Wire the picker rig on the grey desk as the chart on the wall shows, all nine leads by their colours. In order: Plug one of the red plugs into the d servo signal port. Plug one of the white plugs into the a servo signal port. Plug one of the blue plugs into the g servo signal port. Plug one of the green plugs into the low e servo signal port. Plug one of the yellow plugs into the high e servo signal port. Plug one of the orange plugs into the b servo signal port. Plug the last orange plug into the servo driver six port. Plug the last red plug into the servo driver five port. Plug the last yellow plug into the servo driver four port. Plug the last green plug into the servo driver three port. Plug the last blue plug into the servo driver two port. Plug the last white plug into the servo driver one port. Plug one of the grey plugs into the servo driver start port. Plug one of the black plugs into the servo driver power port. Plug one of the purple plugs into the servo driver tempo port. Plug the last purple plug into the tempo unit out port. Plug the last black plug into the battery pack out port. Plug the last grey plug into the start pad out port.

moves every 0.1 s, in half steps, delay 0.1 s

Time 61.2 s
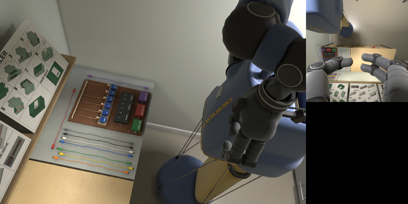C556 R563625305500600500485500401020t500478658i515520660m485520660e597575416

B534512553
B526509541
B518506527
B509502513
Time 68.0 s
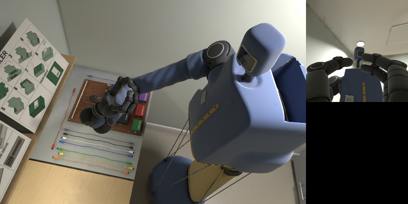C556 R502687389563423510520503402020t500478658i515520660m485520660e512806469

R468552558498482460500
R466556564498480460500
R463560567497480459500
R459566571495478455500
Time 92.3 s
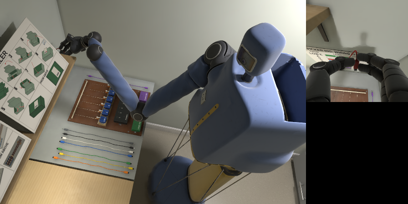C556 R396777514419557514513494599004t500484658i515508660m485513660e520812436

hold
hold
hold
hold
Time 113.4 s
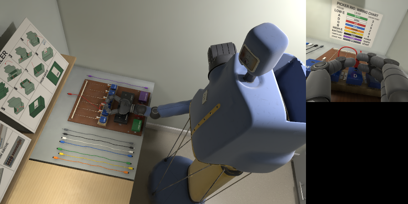C556 R460868484402506520518481596003t500485658i515508661m485513661e650837481

hold
R503502497
R503498497
R501494499
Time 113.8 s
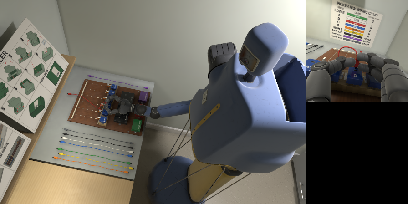C556 R460868484402506520518481596003t500485658i515508661m485513661e651837481

R501490499
R506486497
R508484497
R511486497
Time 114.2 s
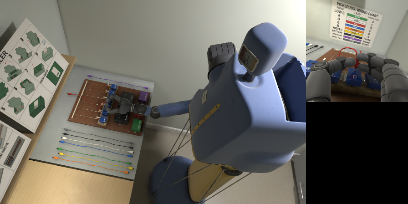C556 R461866484402507520518481596003t500485658i515508661m485513661e652837481

R510488495
R507492495
hold
hold
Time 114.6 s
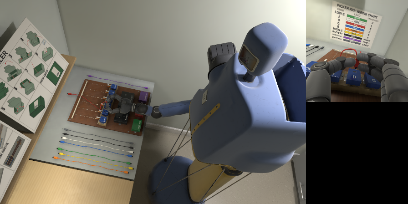C556 R462865484402507520518481596003t500485658i515508661m485513661e653836481

hold
R507488498495502490500i500493496
R515480498492504479500
R524478498490504466500t500506497i500494496m500494497
R528480496487504458500e510494509
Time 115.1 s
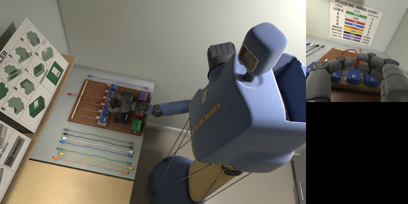C556 R465863484405521521518483597003t500485658i515508661m485513661e656835481

R531482496485504451500i500494497e496498513
R530486497485504445500e476506514
R527490498488504442500t500505497e457512514
R527494495488502442500
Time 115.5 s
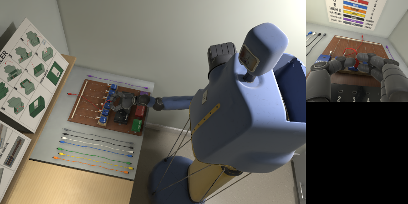C556 R471861484420556520515487598003t500485659i515508661m485513661e652836483

R524496495489500441500
R522498496491500442500
R521500498492500441500
R521504498491502440500
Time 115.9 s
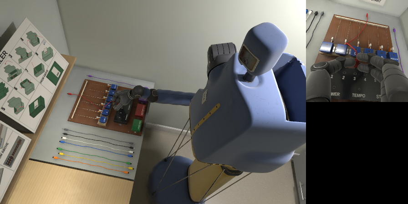C556 R477862483449584515510488599003t500485659i515508661m485513661e636841478

R520508494491502440500
R520510494489502441500
R524518498487504450500
R528526499487508461500
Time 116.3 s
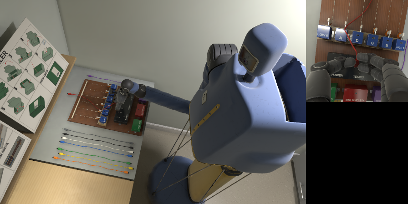C556 R482865483481598509508492599003t500485659i515508661m485513661e619845465

R528534496489512474500
R524536498489512485500
R517530496491510492500
R508518497497506494500
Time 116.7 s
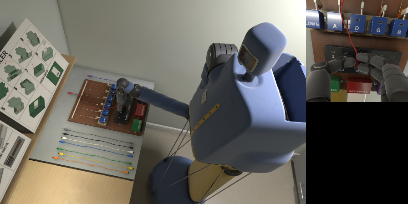C556 R488873482498600500515500599003t500485659i515508661m485513661e611846457

R503506500500502497500
hold
hold
hold
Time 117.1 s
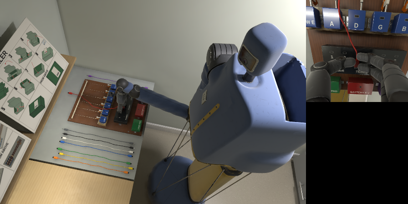C556 R488874483500600500516500599003t500485659i515508661m485513661e611846457

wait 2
R503500497
R501504499
R501506499
R501508499
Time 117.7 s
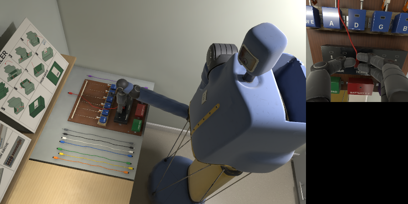C556 R488875483500600500516500599003t500485659i515508661m485513661e611846457

R503508497
R503508497
R501508499
R501498499
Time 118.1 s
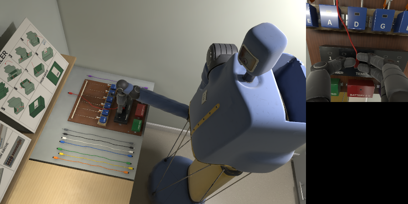C556 R488877482500600500516500599003t500485659i515508661m485513660e612846457

hold
hold
hold
hold
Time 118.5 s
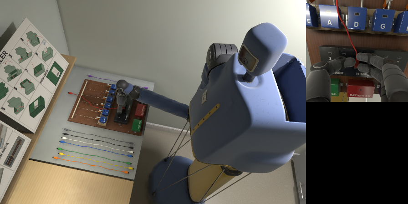C556 R488877482500600500516500599003t500484659i515508661m485513660e612846457

hold
hold
R501496499t500504498i500497497m500496498
Rt500500499i500504498m500501499
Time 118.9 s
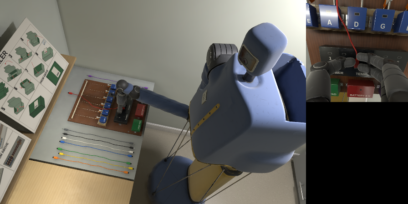C556 R488877482500600500516500599003t500484659i515508661m485513660e612846457

Rt500495500i500510499m500506500
R501494499t500494501i500512500m500507500
R501490499t500494501i500509500m500506500
R501484499t500497500
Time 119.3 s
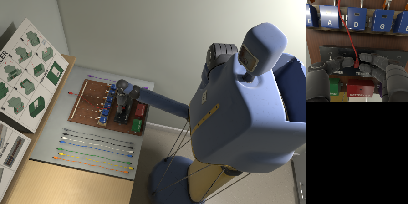C556 R488876483500600500516500599017t500479659i515519660m485519660e612846457

R501476499t500499500
R501472499
R503480497
hold
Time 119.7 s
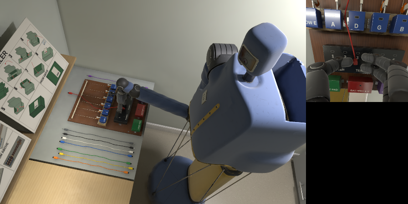C556 R488872482499600500516500599020t500478659i515520660m485520660e611846457

hold
hold
R501498501
R503498506
R506498508
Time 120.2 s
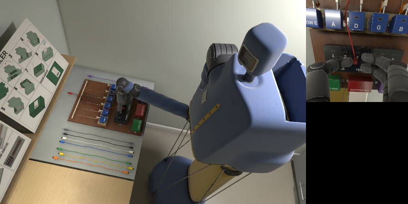C556 R489872483500600500516500599020t500478659i515520660m485520660e611846457

R507498507
R507498507
R506498508
R506498508
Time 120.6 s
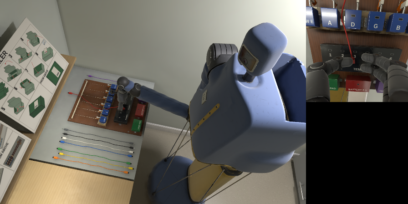C556 R490872485500600500516500599020t500478659i515520660m485520660e611846457

R506498508
R506502505
R504504501
R503506500
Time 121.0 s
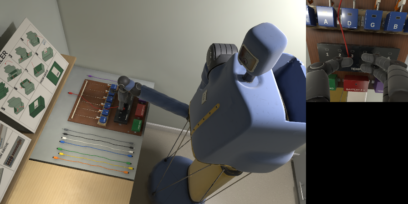C556 R490873487500600500516500599020t500478659i515520660m485520660e612846457

R501506499
R503506497
R503504497
R501506499
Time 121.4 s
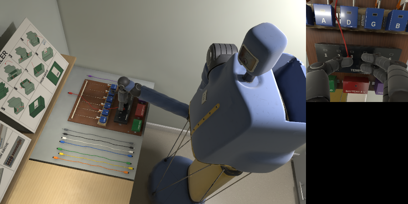C556 R490875487500600500516500599020t500478659i515520660m485520660e612846457

R501506499
R503506497
R503506497
R501506499
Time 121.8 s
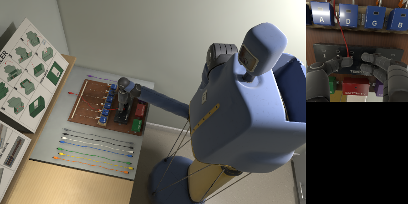C556 R490877487500600500516500599020t500478659i515520660m485520660e613846457

R501506499
R501496499
hold
hold
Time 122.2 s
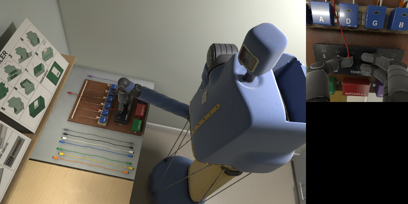C556 R490877487500600500516500599019t500478659i515520660m485520660e613846457

hold
hold
hold
R504498498
R508498497500502497500
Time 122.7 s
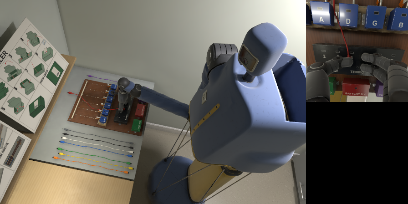C556 R491877487500600500516500599019t500478659i515520660m485520660e613846457

R511498497
R514498497500500500500
R514498497
R514496497
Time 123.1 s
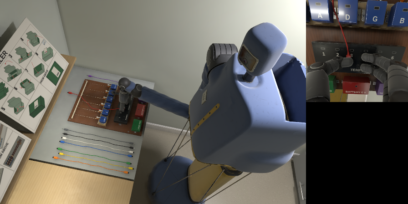C556 R493877486500600500517500599019t500478659i515520660m485520660e615846457

R508492497
R504486496500498500500
R502484489500490500500
R504484481500484500500
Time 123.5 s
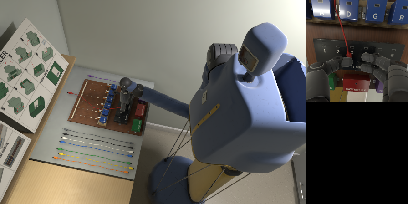C556 R494875485500600500514500599020t500478659i515520660m485520660e616846456

R505488477500480500500
R506492479500482500500
R505494483500486500500
R504496490500492500500
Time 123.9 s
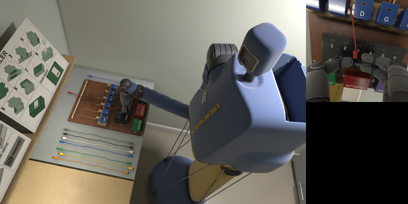C556 R495873481500600500501500600020t500478659i515520660m485520660e616846455

R503498494500496500500
hold
hold
hold
Re500500508
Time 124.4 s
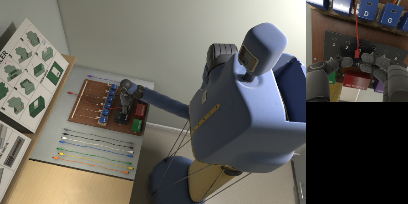C556 R495873481501600500499500600020t500478659i515520660m485520660e617846454

Re503500532
Re505498551
Re505496556
Re504496555
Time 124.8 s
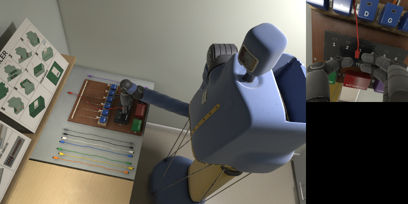C556 R495873481501600500499500600020t500478659i515520660m485520660e618845464

Re501496555
Re498494555
Re495492555
Re492492556
